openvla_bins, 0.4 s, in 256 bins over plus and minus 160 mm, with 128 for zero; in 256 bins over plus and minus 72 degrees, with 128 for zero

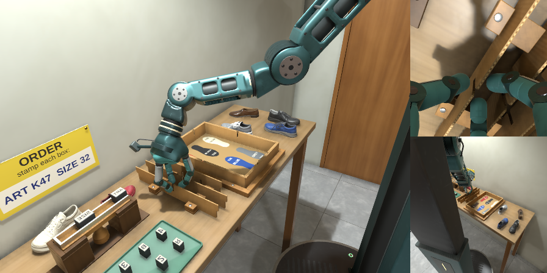R -86 130 761, 6 87 50, 59 -43 68, 21, tips 0 -20 152, 16 9 152, -16 9 152. Base. Camera 1356, -6 -87 -49

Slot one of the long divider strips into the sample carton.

128 128 128 128 128 128 29 128 132 128 125 126 129 131 126 129 128 128 128
